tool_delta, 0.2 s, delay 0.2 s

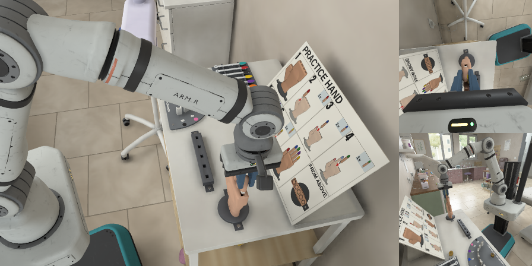R 105 614 355, 2 100 0, -98 2 -20, 13. Camera 817, 1 78 62, 100 -1 0

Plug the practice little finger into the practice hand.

R500500516500500500487
